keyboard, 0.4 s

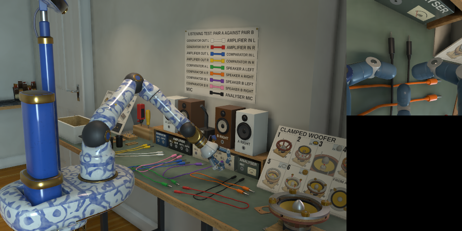R 247 570 1615, 72 70 0, 31 -33 -89, 23, tips 0 -20 133, 17 9 132, -17 9 132. Base. Camera 642, 0 20 98, 100 0 0

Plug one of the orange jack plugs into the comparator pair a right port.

> d6 r2 s61 e15 j4 x1
